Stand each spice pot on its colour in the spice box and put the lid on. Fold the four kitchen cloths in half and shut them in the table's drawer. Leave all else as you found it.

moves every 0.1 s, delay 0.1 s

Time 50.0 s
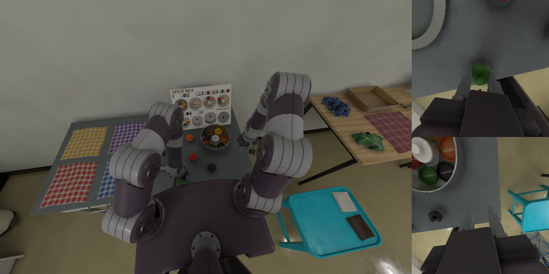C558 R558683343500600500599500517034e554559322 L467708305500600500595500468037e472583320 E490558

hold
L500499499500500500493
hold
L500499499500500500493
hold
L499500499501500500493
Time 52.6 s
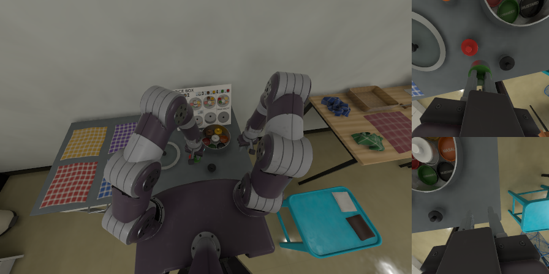C558 R558683343500600500599500517034e554559322 L492682334500600500595500468018e479561309 E490558

L526497534
L526498535500501499500
L526498534500502499500
L526499534
L526500533
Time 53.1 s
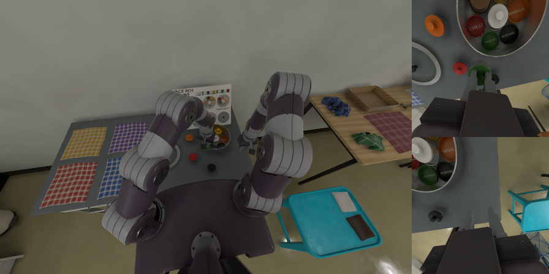C558 R558683343500600500599500517034e554559321 L506681353500600499594500466018e484571314 E490558

L523504530501501499500
L519510525
L511519514
L504525505
L500524500
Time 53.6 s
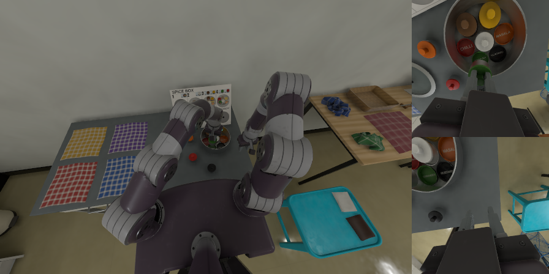C558 R558683342500600500599500517034e553559321 L514688364500600499594500465018e489585319 E490558

L499518498501500500500
L499509499
hold
hold
hold
hold
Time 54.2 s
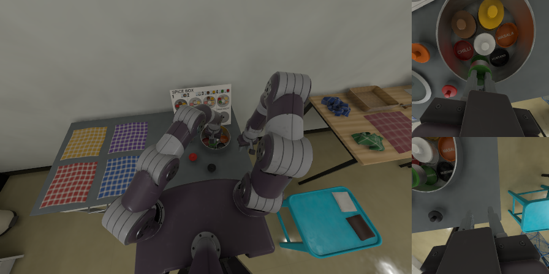C558 R558683342500600500599500517034e554559321 L514693364500600500594500465018e489588320 E490558

hold
L498498498
hold
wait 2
L499504498
L499509498
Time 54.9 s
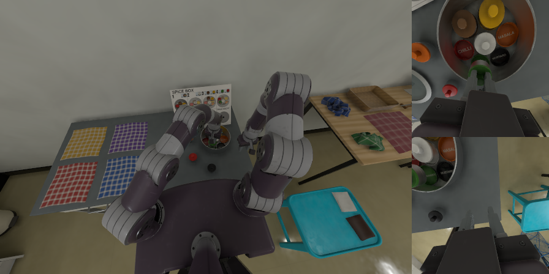C558 R558683342500600500599500517034e554559321 L514694364500600500594500465018e489588320 E490558

L499515498
L498519498
L498520497
L499518498
L500513499
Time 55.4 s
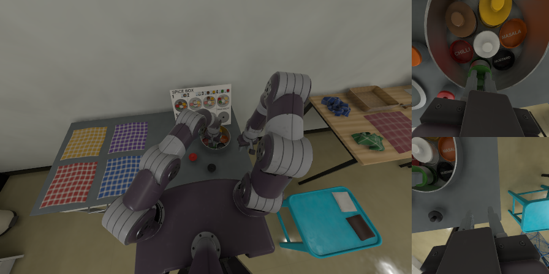C558 R558683342500600500599500517034e554559321 L514703363500600500594500465018e490596322 E490558

L499509499
L499504499
hold
hold
L499499498500500500516
hold
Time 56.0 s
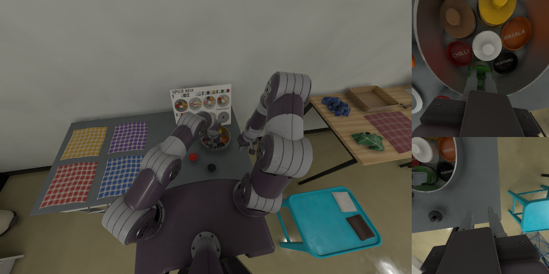C558 R558683342500600500599500517034e554559321 L514706363500600500594500465018e490598322 E490558

hold
hold
L499497499
L499485499
L500472499
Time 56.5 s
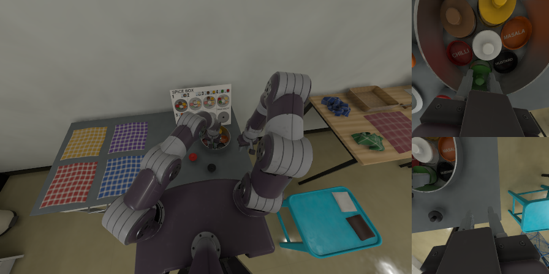C558 R558683342500600500599500517034e554559321 L513704363500600500594500465034e490596322 E490558

L500465499
L499467499
L499479500
hold
hold
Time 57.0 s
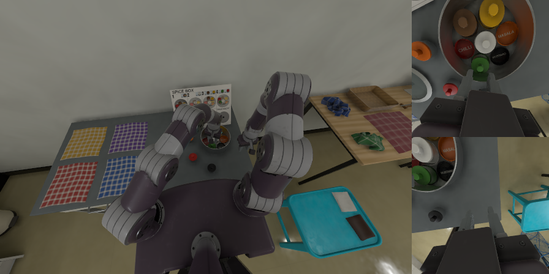C558 R558683343500600500599500517034e554559322 L514692363500600500594500465034e489587320 E490558

L499499499
L498498498
L493499494500502500500
L487499490500505500500
L479499486500508500500
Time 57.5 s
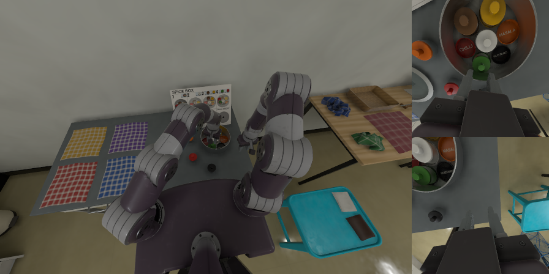C558 R558683342500600500599500517034e553559321 L511692361500600500592500462034e488585320 E490558

L472499482500510500500
L468499479500511500500
L466499478500512500500
L466499478500512500500
L466499478500512500500
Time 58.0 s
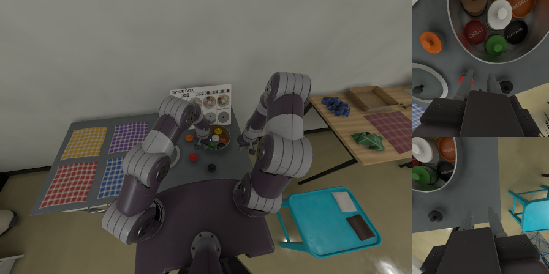C558 R558683343500600500599500517034e554559322 L495692352501600500583500444034e480576318 E490558

L467500479500512500500
L470503481500511501503
L477513485499508501500
L486521490499504500500
L493526495
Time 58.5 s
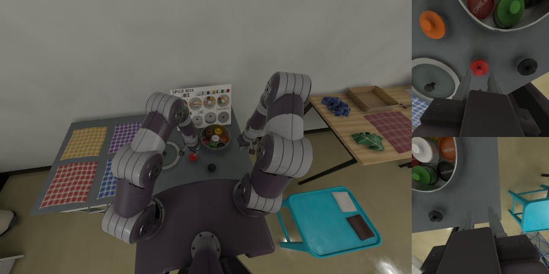C558 R558683343500600500599500517034e554559322 L482697344501600500573500431037e474575320 E490558

L497526497
L499522499
L500515499
L500507499501500500500
hold
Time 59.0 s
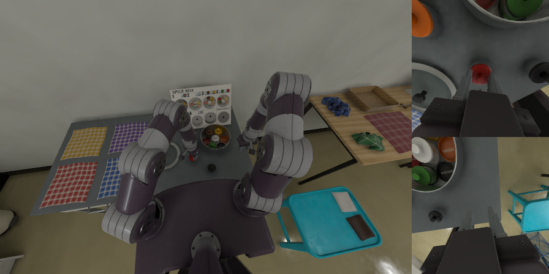C558 R558683343500600500599500517034e554559321 L482707343500600500573500431037e475584323 E490558

L499499499
hold
L499499499500500500493
hold
L500499499500500500493
hold
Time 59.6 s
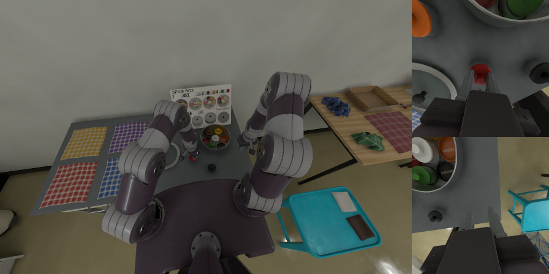C558 R558683343500600500599500517034e554559321 L482707343500600500573500431023e475584323 E490558

L499499499500500500493
hold
L499499499500500500493
hold
L499499499501500500493
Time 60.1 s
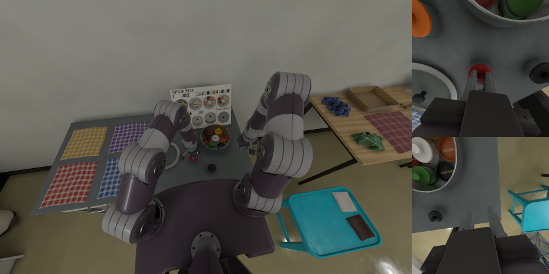C558 R558683343500600500599500517034e554559321 L482707343500600500573500431018e475584323 E490558

hold
hold
L500492500
L500482500
L499471499
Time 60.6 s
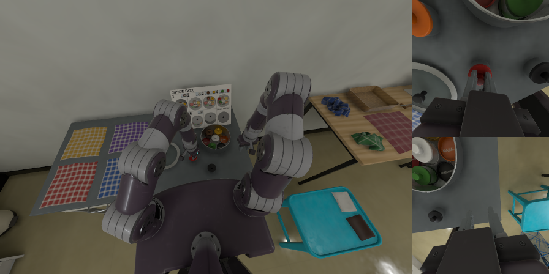C558 R558683342500600500599500517034e554559321 L482705343500600501573500431018e475581322 E490558

L499463499
L500459499
L501459501499501500500
L505467508499503500500
L511477517499505500500
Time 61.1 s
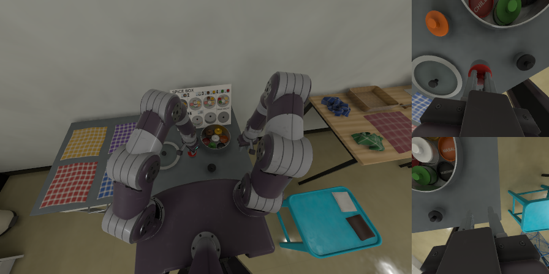C558 R558683343500600500599500517034e554559322 L482686344500600501572500430018e472566315 E490558

L518488527500508500500
L522495533500510500500
L524497535500511500500
L523497534501511499500
L523497534501511499500
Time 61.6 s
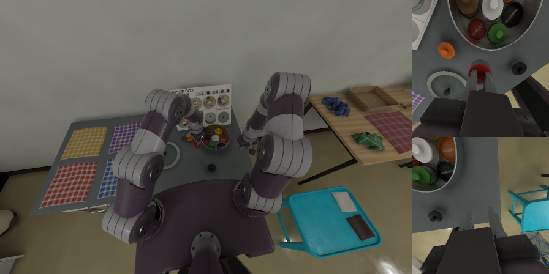C558 R558683343500600500599500517034e554559321 L492681359500600499559500420018e477572319 E490558

L522498533501511499500
L520504530501510500500
L516511524501508500500
L510519514
L503524505
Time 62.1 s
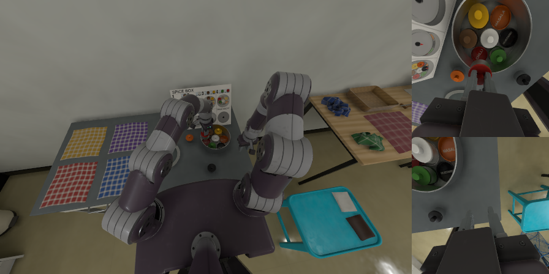C558 R558683342500600500599500517034e554559321 L503684375499600499545499411018e481587324 E490558

L500523500
L499517499501500499500
L499508498
hold
L499499499
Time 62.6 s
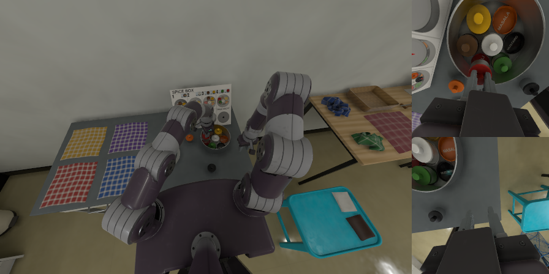C558 R558683342500600500599500517034e554559321 L503693376500600500545500410018e482593325 E490558

hold
L499500499
L499503499
L499508498
L499514498
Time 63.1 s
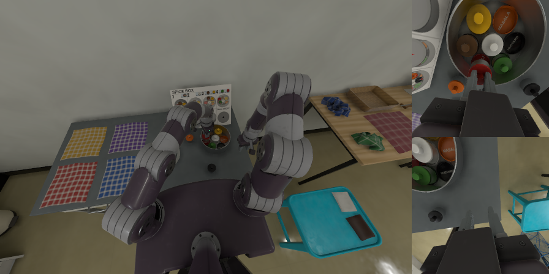C558 R558683342500600500599500517034e554559321 L503694376500600500545500411018e482595326 E490558

L499519499
L499520499
L499517499
L499513498
L499508499
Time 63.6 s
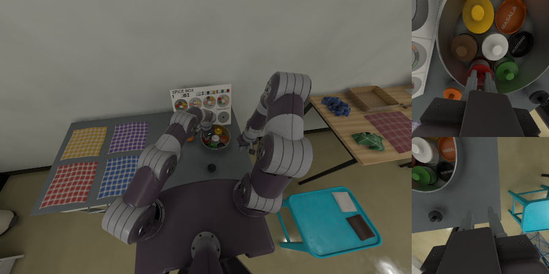C558 R558683342500600500599500517034e554559321 L503704376500600500545500411018e482603327 E490558

L499504498
hold
L500499499
hold
hold
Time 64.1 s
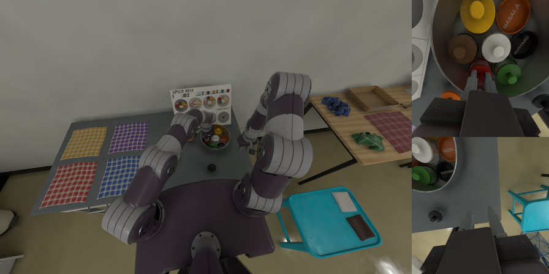C558 R558683342500600500599500517034e554559321 L503706376500600500545500411018e482604327 E490558

L499499499500500500515
hold
hold
hold
L499497499
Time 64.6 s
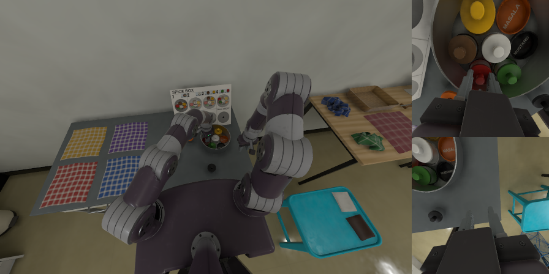C558 R558683342500600500599500517034e554559321 L503706376500600500545500411033e482604327 E490558

L499489499
L499479499
L499466499
L497458497
L487462492500496500500
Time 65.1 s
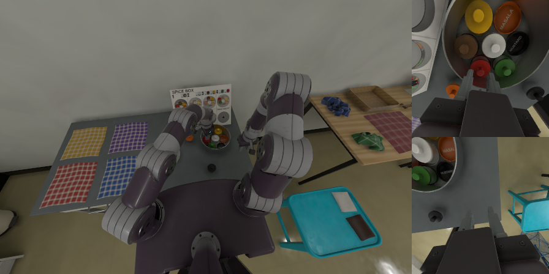C558 R558683342500600500599500517034e554559321 L503693375500600500545500411033e482593325 E490558

L474471487500492500500
L462481482500489500500
L455488478499488500500
L451492475499486501500
L451492475499486501500
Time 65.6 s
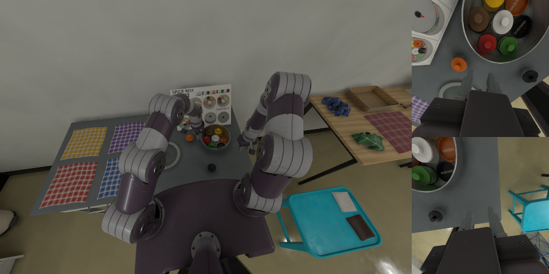C558 R558683342500600500599500517034e554559321 L484684366501600501561500421033e471575322 E490558

L451492475499486500500
L451492476499486500500
L451493476499486501500
L451493475499486501500
L451493475500486501500
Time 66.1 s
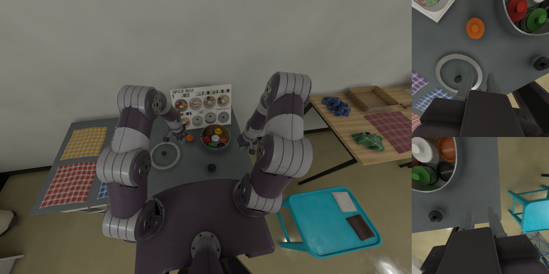C558 R558683343500600500599500517034e554559321 L459680354501600500579500439033e456564317 E490558

L451493475500486501500
L451492475499486501500
L451492476499487500500
R500499499 L451493476499487500500
L451493476499486501500
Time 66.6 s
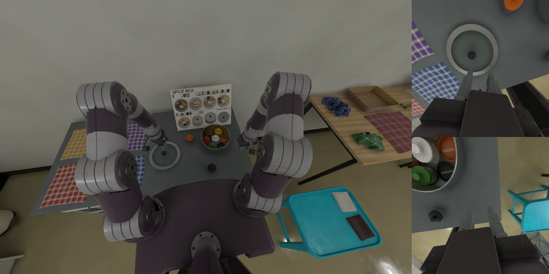C558 R558683343500600500599500517034e554559322 L434677342501600501591499459033e440558310 E490558

L452493476500486501500
L452493476500486501500
L451493475499486501500
L451492476499486501500
L451493476500486501500
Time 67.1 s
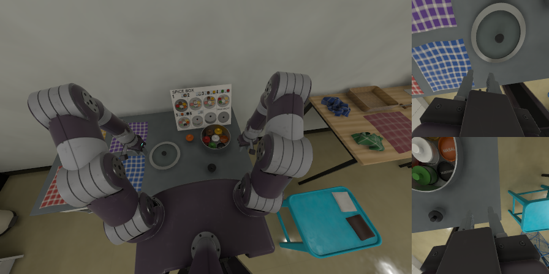C558 R558683343500600500599500517034e554559322 L409673330501600501599499484033e425555301 E490558

L452493476500486501500
L452492476499486501500
L453493476499486501500
L457494478499487501500
L463495481499489501500
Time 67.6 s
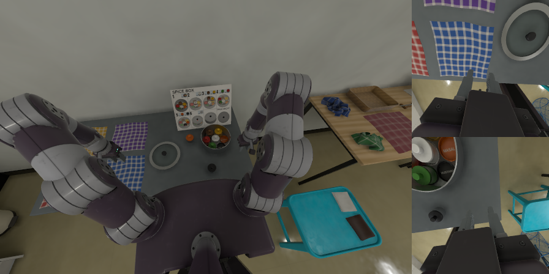C558 R558683343500600500599500517034e554559322 L385670319501600501600499508033e412555292 E490558

L471495486500492501500
L480496489500495501500
L490498494499497501500
L496499497
hold
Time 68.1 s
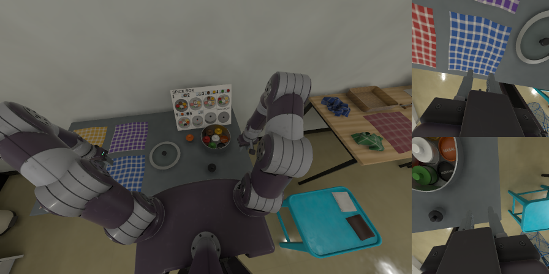C558 R558683343500600500599500517034e554559322 L376668314500600500599500517033e408555289 E490558

hold
L501499499
hold
R496500501
R489500504500502500500
R479501508500504500500
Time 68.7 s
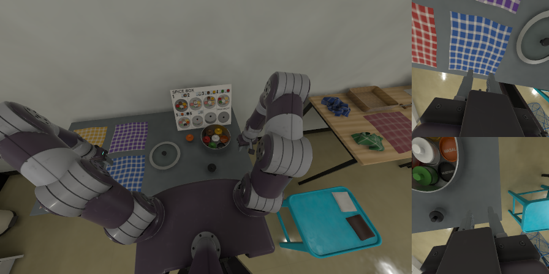C558 R556683344500600500599500516034e553560322 L376668314500600500599500517033e408555289 E490558

R469501513500505501500
R462501515501506501500
R460501517501507501500
R458502516500507501500
R457502517500507501500
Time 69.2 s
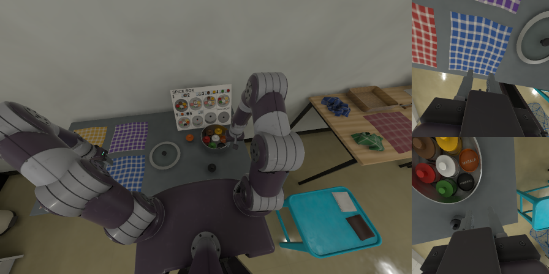C558 R538684352501600500600499505034e540562326 L376668314500600500599500517033e408555289 E490558

R457502517500507501500
R458502517500507501500
R458502518501507501500
R457502517501507501500
R457502517500507501500
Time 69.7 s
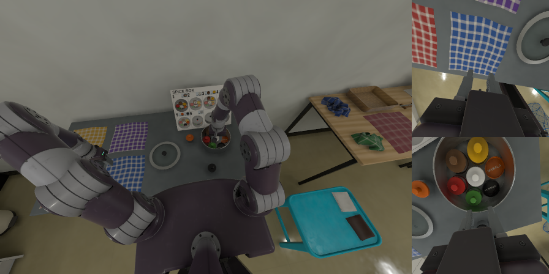C558 R515686361501600500600499492034e525568329 L376668314500600500599500517033e408555289 E490558

R458502517500507502500
R458502517500507502500
R459501517500507501500
R459501518501507501503
R458502518501507501500
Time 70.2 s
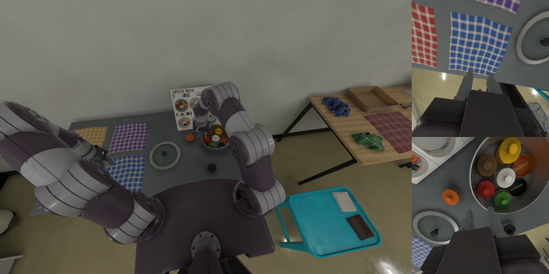C558 R493687371501600500598499479037e513576331 L376668314500600500599500517033e409555289 E490558

R460504516500507501500
R463506515500507501500
R471514512501506501500
R481525508
R491533504
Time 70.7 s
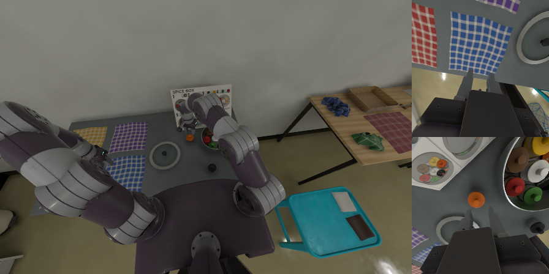C558 R476693378501600500595499468037e504591334 L377668314500600500599500517033e409555289 E490558

R498534501
R501529499
R501522499
R501514499
R501506499
